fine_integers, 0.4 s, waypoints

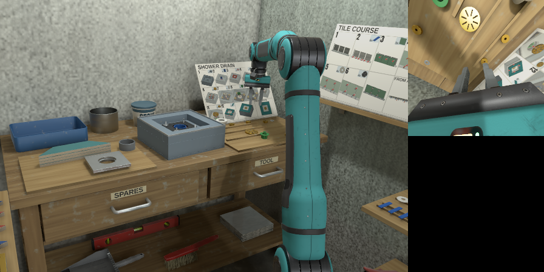R 741 -369 121, 0 1 -100, 65 76 1, 32. Camera -466 682 517, 79 -51 -34, -53 -85 3
74100,-36929,12149,10836,29473,93,3198

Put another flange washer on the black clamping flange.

75885,-48340,9068,12620,28737,46,3198
